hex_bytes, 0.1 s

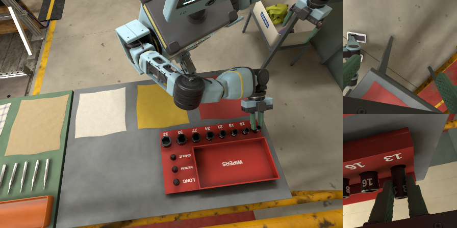R 329 716 258, 10 64 -77, 99 0 13, 19. L 511 560 636, 1 100 0, 54 -1 -84, 110. Base. Camera 775, -5 91 41, 100 6 0

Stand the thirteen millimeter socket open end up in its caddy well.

8048067FD7F882B808DAA800800800800800800000800800800
